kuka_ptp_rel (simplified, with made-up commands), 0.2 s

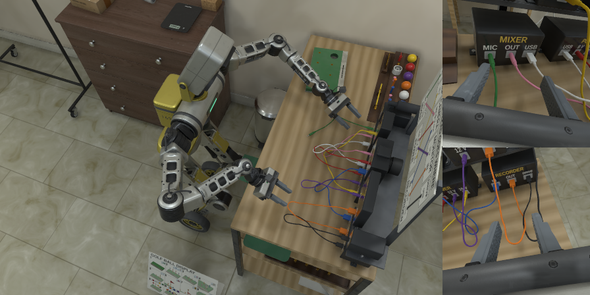R joints 126 65 -125 130 45 -61 -98, 501 -251 1005, 82 -2 -57, -2 -100 0, 45. L joints 80 53 -102 80 -8 -3 -83, 668 260 894, 86 -39 -33, -41 -91 1, 75. Torso joints 346. Base. Camera 582 -847 2292, -26 47 -84, 93 37 -7

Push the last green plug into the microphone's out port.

L: PTP_REL {A1 -8.69, A2 2.59, A3 12.45, A4 -3.21, A5 -4.51, A6 19.41, A7 -5.66}
